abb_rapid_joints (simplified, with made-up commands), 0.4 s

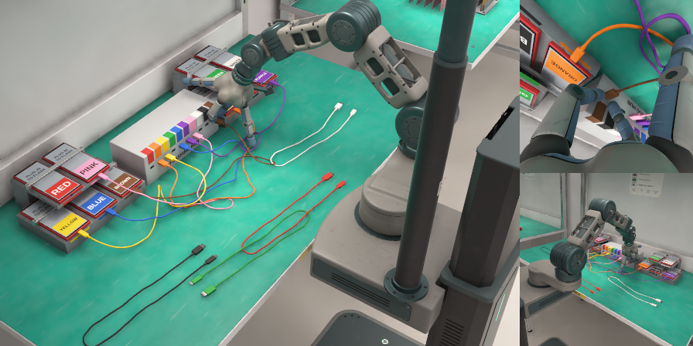R joints 86 -86 42 85 -6 24 -87, 646 -126 70, 47 10 -88, -5 100 8, 13, tips 0 -17 157, 124 0 138, 0 16 158, -124 0 138. Torso joints 561. Base. Camera -368 1107 1201, 44 -63 -64, -82 -58 0
MoveAbsJ [85.5,-86.3,42.0,85.3,-5.7,24.4,-87.3], v10, fine, tool0;
g_MoveTo 13.5;
Set_thumb [0.0,-16.6,157.2];
Set_index [123.7,0.0,138.5];
Set_middle [0.0,15.9,157.6];
Set_ring [-124.0,0.0,138.2];
Set_torso [561.4];
Set_base [0.0,0.0,0.0];

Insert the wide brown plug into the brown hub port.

MoveAbsJ [86.2,-91.7,38.2,90.9,2.3,25.1,-86.3], v80, fine, tool0;
g_MoveTo 14.5;
Set_thumb [0.0,-16.8,157.8];
Set_index [123.8,0.0,137.8];
Set_middle [0.0,16.1,157.7];
Set_ring [-123.8,0.0,138.2];
Set_base [0.2,0.0,0.0];
